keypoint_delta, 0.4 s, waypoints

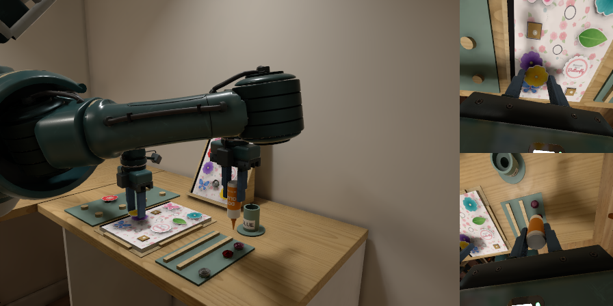R 15 270 736, 0 100 1, 78 0 -63, 30. L -254 373 875, 0 100 0, 70 0 -72, 44. Base. Camera 419, 0 23 97, 100 -2 0

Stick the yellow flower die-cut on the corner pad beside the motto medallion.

R500500500504499497496500503 L535506415495499503501499496 B500500500
